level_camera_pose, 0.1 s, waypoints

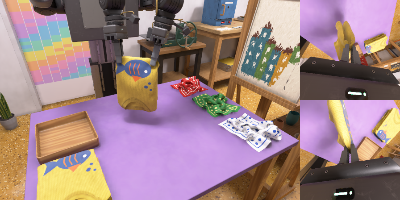R -114 241 691, 9 97 -23, -25 -21 -95, 7. L 13 241 662, -24 96 -16, -18 -21 -96, 7. Base. Camera 1335, 0 52 85, 100 0 0
R471560423509597477475479405007 L503560416476596484482479404007 B500500500

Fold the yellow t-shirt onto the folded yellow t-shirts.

R467559412514595474493474404006 L500559411480594474503474404006
